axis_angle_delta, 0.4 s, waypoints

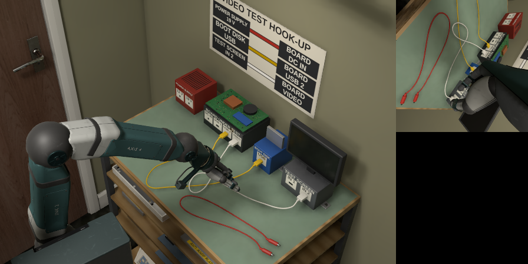R -3 -496 178, -63 -49 -60, 78 -41 -48, 12, tips 15 28 125, 16 66 125, 6 44 74. Base. Camera -821 133 1382, 61 -38 -70, -53 -85 0

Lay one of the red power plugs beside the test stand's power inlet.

position: 0.1 0.0 0.0; gripper: 1.2; thumb: 0.0 0.1 0.0; index: 0.0 0.0 0.0; middle: 0.0 0.0 0.0
base: 0.0 0.0 -6.6
